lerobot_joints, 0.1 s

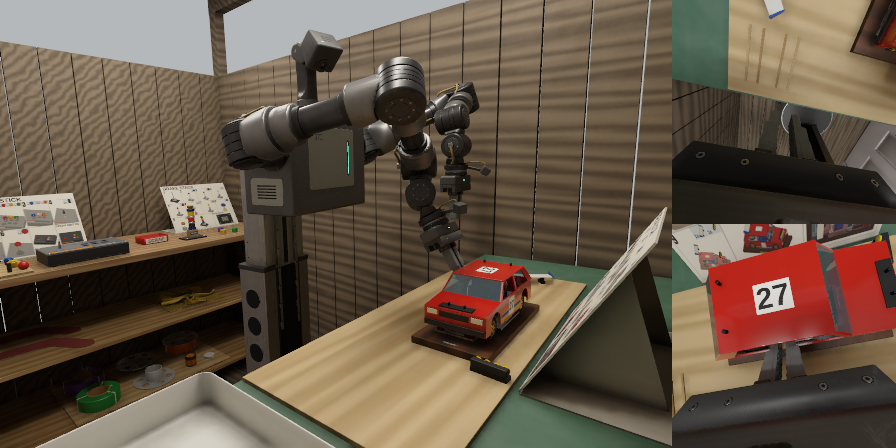R joints 106 -8 -123 110 -67 -23 33, 511 -27 952, 51 -4 -86, -9 -100 -1, 7. L joints 122 39 -120 135 -67 11 -4, 399 263 1046, 0 0 -100, -11 -99 0, 15. Torso joints 779. Base. Camera 787 -906 1215, -58 80 -16, 82 58 -3
{"right_j1.pos": 105.7, "right_j2.pos": -7.8, "right_j3.pos": -123.4, "right_j4.pos": 110.1, "right_j5.pos": -67.3, "right_j6.pos": -23.1, "right_j7.pos": 32.6, "right_grip.pos": 7, "left_j1.pos": 121.7, "left_j2.pos": 39.2, "left_j3.pos": -120.0, "left_j4.pos": 135.2, "left_j5.pos": -66.8, "left_j6.pos": 10.7, "left_j7.pos": -4.5, "left_grip.pos": 14, "t1.pos": 778.6, "forward.pos": 0.0, "left.pos": 0.0, "turn_left.pos": 0.0}

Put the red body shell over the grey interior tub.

{"right_j1.pos": 105.0, "right_j2.pos": -8.1, "right_j3.pos": -123.9, "right_j4.pos": 109.7, "right_j5.pos": -67.2, "right_j6.pos": -23.8, "right_j7.pos": 32.5, "right_grip.pos": 0, "left_j1.pos": 121.7, "left_j2.pos": 39.2, "left_j3.pos": -120.0, "left_j4.pos": 135.2, "left_j5.pos": -66.8, "left_j6.pos": 10.7, "left_j7.pos": -4.5, "left_grip.pos": 14, "t1.pos": 778.6, "forward.pos": -0.1, "left.pos": 0.0, "turn_left.pos": 0.0}
